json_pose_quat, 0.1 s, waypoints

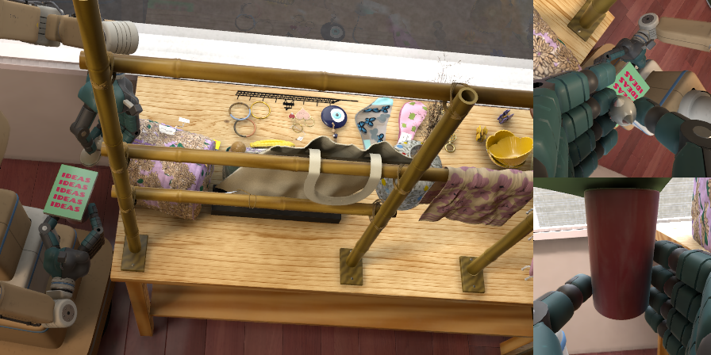R 220 104 733, -9 99 6, 99 9 -8, 61, tips 0 -45 180, 43 41 183, 14 41 183, -14 41 183, -43 41 183. L 298 183 1033, -10 -53 -84, -63 -62 46, 15, tips 0 24 179, 43 -17 183, 14 -17 183, -14 -17 183, -43 -17 183. Camera 646 -526 2448, 3 44 -90, 98 15 11
{"right": {"position": [0.220, 0.104, 0.733], "rotation": [0.554, -0.484, -0.488, -0.469], "gripper": 0.061, "thumb": [0.000, -0.045, 0.180], "index": [0.043, 0.041, 0.183], "middle": [0.014, 0.041, 0.183], "ring": [-0.014, 0.041, 0.183], "little": [-0.043, 0.041, 0.183]}, "left": {"position": [0.298, 0.183, 1.033], "rotation": [0.276, 0.899, -0.337, 0.049], "gripper": 0.015, "thumb": [0.000, 0.024, 0.179], "index": [0.043, -0.017, 0.183], "middle": [0.014, -0.017, 0.183], "ring": [-0.014, -0.017, 0.183], "little": [-0.043, -0.017, 0.183]}}

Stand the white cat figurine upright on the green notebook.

{"right": {"position": [0.219, 0.105, 0.734], "rotation": [0.551, -0.490, -0.491, -0.464], "gripper": 0.045, "thumb": [0.000, -0.022, 0.176], "index": [0.043, 0.029, 0.180], "middle": [0.014, 0.029, 0.180], "ring": [-0.014, 0.029, 0.180], "little": [-0.043, 0.030, 0.182]}, "left": {"position": [0.261, 0.157, 1.001], "rotation": [0.274, 0.838, -0.459, 0.111], "gripper": 0.001, "thumb": [0.000, 0.014, 0.175], "index": [0.043, -0.013, 0.182], "middle": [0.014, -0.013, 0.182], "ring": [-0.014, -0.013, 0.182], "little": [-0.043, -0.013, 0.182]}}
